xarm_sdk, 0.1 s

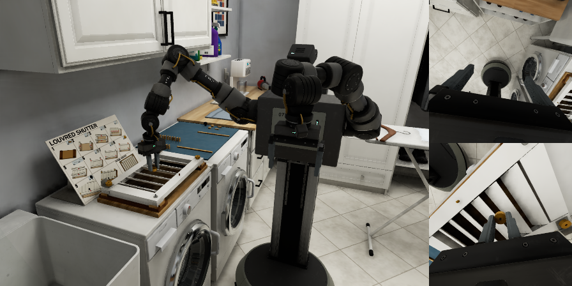R 396 -550 124, 0 0 -100, 92 -39 0, 23. L 606 60 336, 0 0 -100, 0 -100 0, 110. Base. Camera 1359 151 692, -85 -37 -37, -40 92 0
right.set_servo_cartesian([396.1, -550.0, 123.8, -180.0, 0.1, 66.8])
right.set_gripper_position(180)
left.set_servo_cartesian([605.7, 59.8, 335.9, -180.0, 0.0, 0.0])
left.set_gripper_position(850)
base.move(0.0, 0.0, 0.0)

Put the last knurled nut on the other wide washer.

right.set_servo_cartesian([449.6, -521.4, 124.2, -180.0, 0.1, 85.3])
right.set_gripper_position(132)
left.set_servo_cartesian([605.6, 59.7, 336.0, -180.0, 0.0, 0.0])
base.move(0.1, 0.0, 0.0)
